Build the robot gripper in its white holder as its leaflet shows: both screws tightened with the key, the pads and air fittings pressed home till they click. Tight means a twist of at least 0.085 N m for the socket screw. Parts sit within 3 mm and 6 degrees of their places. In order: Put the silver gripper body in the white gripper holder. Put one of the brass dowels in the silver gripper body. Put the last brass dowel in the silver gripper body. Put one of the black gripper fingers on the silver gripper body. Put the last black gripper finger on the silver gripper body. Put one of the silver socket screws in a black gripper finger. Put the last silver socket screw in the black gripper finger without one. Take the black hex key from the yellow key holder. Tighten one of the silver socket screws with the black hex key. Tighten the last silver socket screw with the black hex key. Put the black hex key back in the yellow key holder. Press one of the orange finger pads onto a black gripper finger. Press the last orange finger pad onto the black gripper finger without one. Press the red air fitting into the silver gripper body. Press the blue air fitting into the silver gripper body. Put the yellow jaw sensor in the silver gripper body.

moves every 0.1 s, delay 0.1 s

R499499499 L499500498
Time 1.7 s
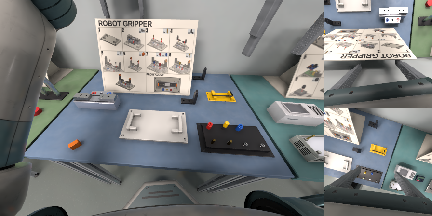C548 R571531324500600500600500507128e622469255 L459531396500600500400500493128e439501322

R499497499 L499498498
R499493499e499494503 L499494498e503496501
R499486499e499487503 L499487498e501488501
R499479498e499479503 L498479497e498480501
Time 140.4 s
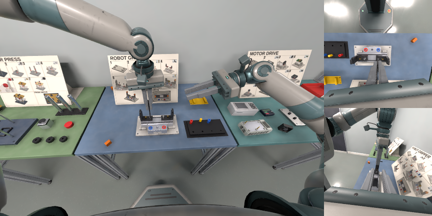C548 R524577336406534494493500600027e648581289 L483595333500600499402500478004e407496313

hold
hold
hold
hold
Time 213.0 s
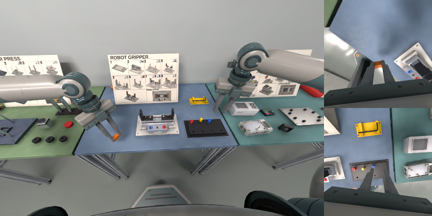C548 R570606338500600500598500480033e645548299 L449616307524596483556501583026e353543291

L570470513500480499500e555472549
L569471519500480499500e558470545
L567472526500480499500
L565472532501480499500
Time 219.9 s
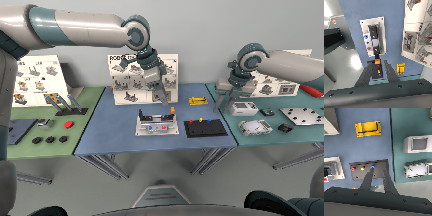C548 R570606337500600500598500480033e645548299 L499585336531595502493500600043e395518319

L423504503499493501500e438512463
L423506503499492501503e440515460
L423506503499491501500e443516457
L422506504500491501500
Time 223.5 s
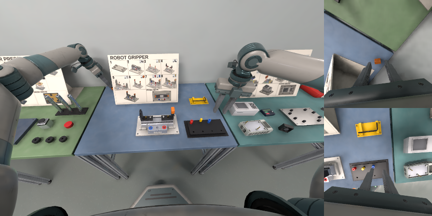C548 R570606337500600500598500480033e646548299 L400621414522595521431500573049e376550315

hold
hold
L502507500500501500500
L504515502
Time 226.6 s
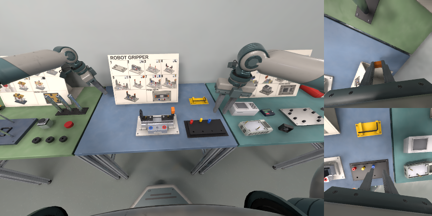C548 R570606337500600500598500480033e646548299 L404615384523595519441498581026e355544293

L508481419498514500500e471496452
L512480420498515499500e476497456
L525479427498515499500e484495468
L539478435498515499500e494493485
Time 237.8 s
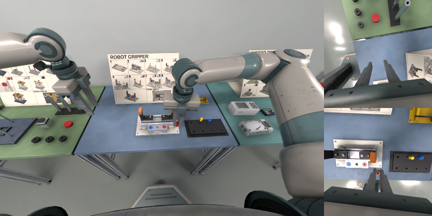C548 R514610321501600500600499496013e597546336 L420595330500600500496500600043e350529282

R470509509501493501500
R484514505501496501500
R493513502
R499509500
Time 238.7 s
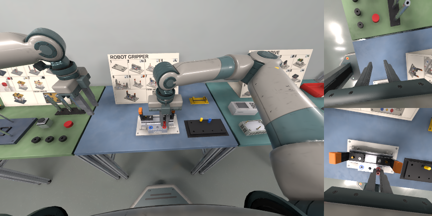C548 R502615324500600500600500506013e585549340 L420595330500600500496500600043e350529282

R501504499500499500500
R501504499
R501503499
R501503499
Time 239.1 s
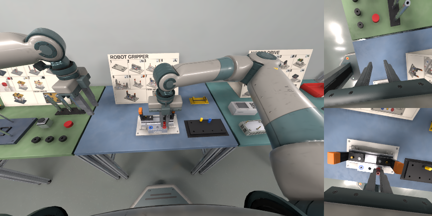C548 R502616324500600500600500507013e585550340 L420595330500600500496500600043e350529282

R501503499
hold
R501502499
hold
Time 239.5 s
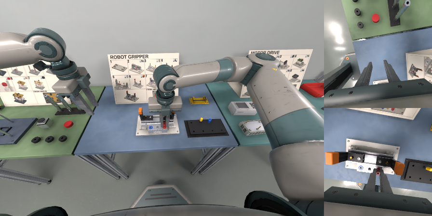C548 R502617324500600500600500507013e585551340 L420595330500600500496500600043e350529282

hold
R501499499
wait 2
R501502499
R501505499
R501507499
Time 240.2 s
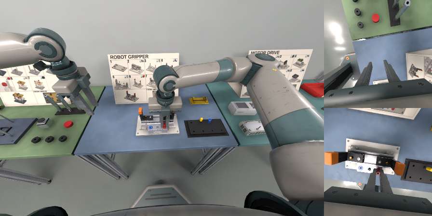C548 R502618324500600500600500507013e585551340 L420595330500600500496500600043e350529282

R501507499
R501505499
hold
hold
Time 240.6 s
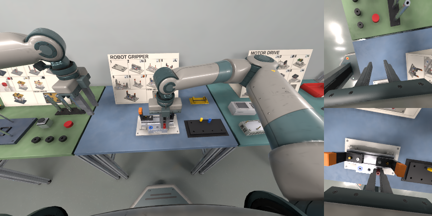C548 R502619324500600500600500507013e585552340 L420595330500600500496500600043e350529282

hold
R501501499
R501499499 L501499499
R501498499
hold
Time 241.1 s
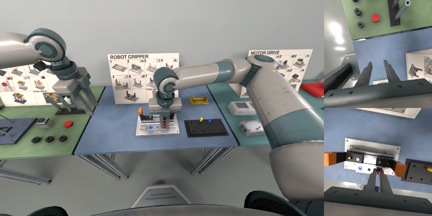C548 R502619324500600500600500507013e585552340 L420595330500600500496500600043e350529282

hold
R501498499500500500514
hold
hold
hold
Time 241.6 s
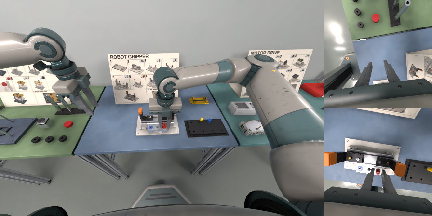C548 R502619324500600500600500507027e585552340 L420595330500600500496500600043e350529282

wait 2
R501488499
R504478498
R521472495
R541475491500500500503
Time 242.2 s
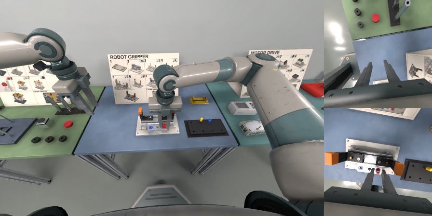C548 R502616324500600500600500507027e585550340 L420595330500600500496500600043e350529282

R561484489
R572494489e573497470 L502498499500500500500
R577501495
R577504503
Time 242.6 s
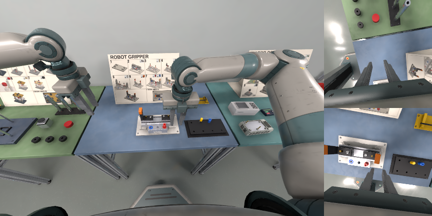C548 R519610321500600500600500507030e602547334 L420595330500600500496500600043e350529282

R575505514
R572504524500500499503
R566505529
R558506530
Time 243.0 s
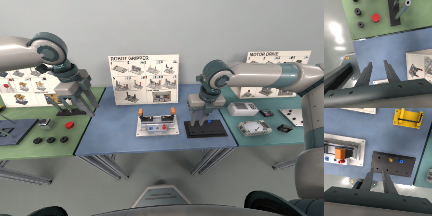C548 R544613325499600500600501507033e628551318 L420597330500600500496500600043e349530282

R547509526
R536511521
R524513514
R514512508
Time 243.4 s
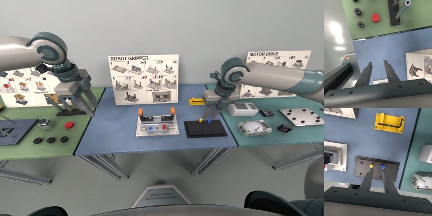C548 R561616335500600500600500507033e640554306 L420597330500600500496500600043e349530282

R506508503
hold
R500500499500500500500
hold
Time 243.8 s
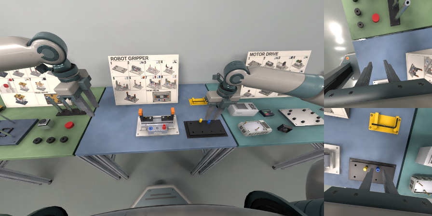C548 R564620337500600500600500507033e642555303 L420597330500600500496500600043e349530282

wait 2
R500506499
R500513499
R500518499
R500518499
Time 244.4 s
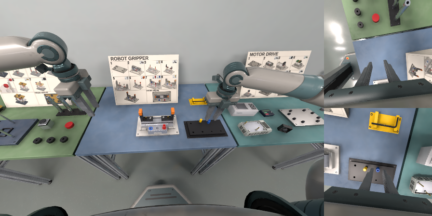C548 R564622337500600500600500507033e642556303 L420597330500600500496500600043e349530282

R500515499
R500510499
hold
R500502499
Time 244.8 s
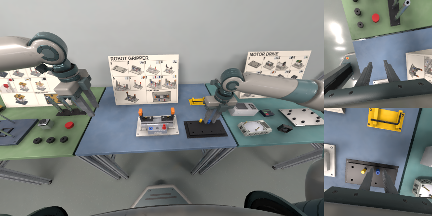C548 R564627337500600500600500507033e642559303 L420597330500600500496500600043e349530282

hold
R500500499500500500467
hold
hold
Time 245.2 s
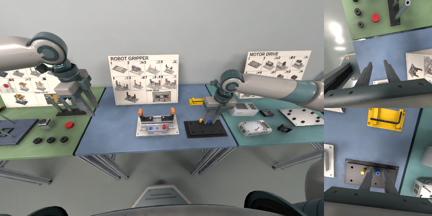C548 R564628337500600500600500507022e642559303 L420597330500600500496500600043e349530282

hold
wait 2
R499488499
R497476498
R486462493
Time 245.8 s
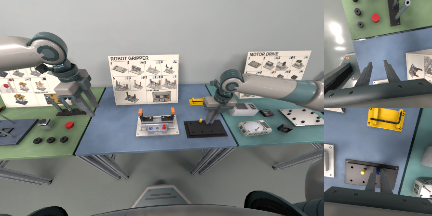C548 R564627337500600500600500507013e642559303 L420597330500600500496500600043e349530282

R472458485
R454463477e471481533
R442473471e458483543
R434483469e447486549 L500500499
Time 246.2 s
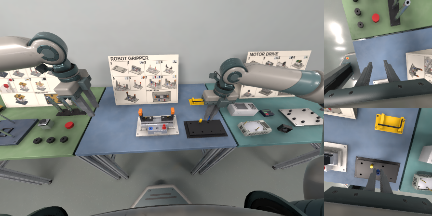C548 R557615333500600500600500507013e637553309 L420597330500600500496500600043e349530282

R431489469e438488550
R429491473e431492549
R427492478e425493546
R425491486e422492541
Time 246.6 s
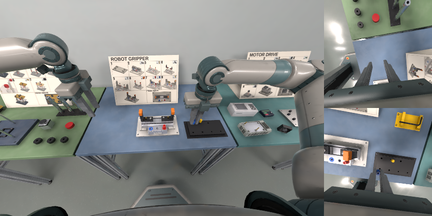C548 R534610323501600500600499507013e618549326 L420598330500600500496500600043e350530282

R424492493500501501500e421492535
R424493500e422492528
R426495505
R432501507
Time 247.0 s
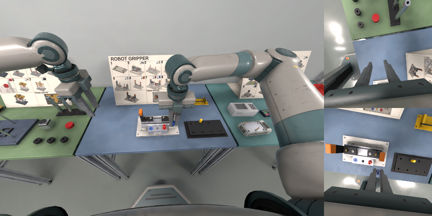C548 R509608320501600499600499506013e590546338 L420598330500600500496500600043e350530282

R441509507
R458519505
R474525503
R488523502
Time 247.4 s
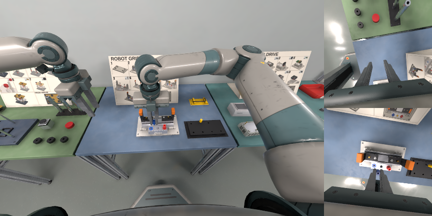C548 R488610322501600499600499506013e569546343 L420597330500600500496500600043e350530282

R496518501
hold
hold
hold
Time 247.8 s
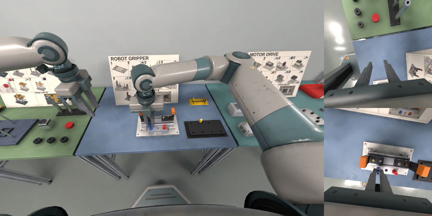C548 R484617323500600500600500506013e566551343 L420597330500600500496500600043e350530282

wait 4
R502500499
hold
hold
hold
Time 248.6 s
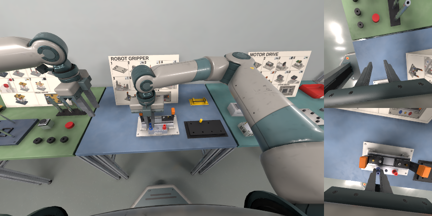C548 R484617323500600500600500506013e567551343 L420597330500600500496500600043e350530282

R501501499
R501502499
R501504499
R501504500
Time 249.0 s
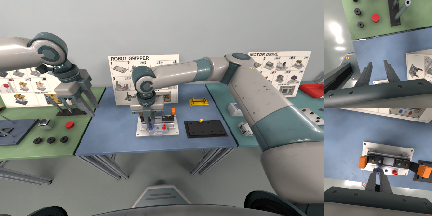C548 R484618323500600500600500506013e567552343 L420597330500600500496500600043e350530282

R501503499
R501503499
R501503499
hold
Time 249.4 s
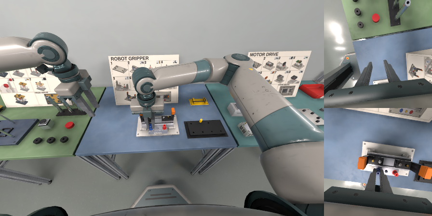C548 R484619323500600500600500506013e567552343 L420597330500600500496500600043e350530282

R501501499
hold
hold
R501502499
R501505499
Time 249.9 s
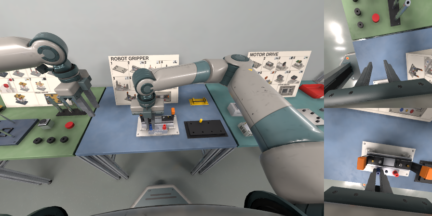C548 R484620323500600500600500506013e567553343 L420597330500600500496500600043e350530282

R501508499
R501508499
hold
hold
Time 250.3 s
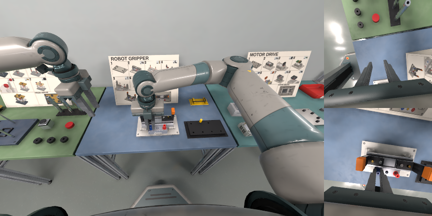C548 R484622323500600500600500506013e567554343 L420597330500600500496500600043e350530282

hold
R501501500
R501498500
hold
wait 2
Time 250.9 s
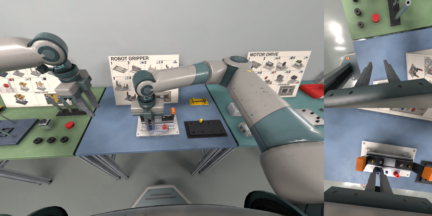C548 R484622323500600499600500506013e567554343 L420597330500600500496500600043e350530282

R501498500500499501514
hold
R501498499
hold
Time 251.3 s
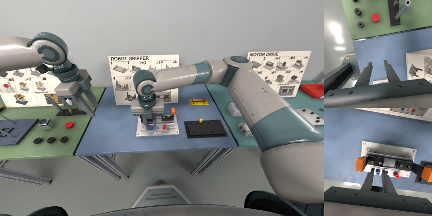C548 R484621323500600499600500507027e567554343 L420597330500600500496500600043e350530282

hold
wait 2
R502488499
R505477498
R523471495
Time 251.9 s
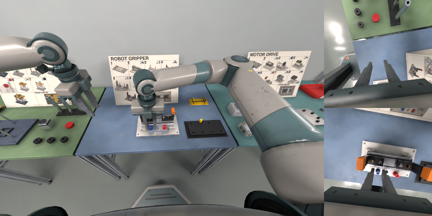C548 R485620323500600499600500507027e567554343 L420597330500600500496500600043e350530282

R544476492
R565486490
R575496490500500500503
R579502495
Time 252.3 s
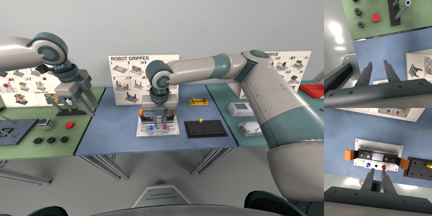C548 R499612321499600500600501507027e579549342 L420597330500600500496500600043e350530282

R579505502
R578506512
R576506521
R570505527e569504457
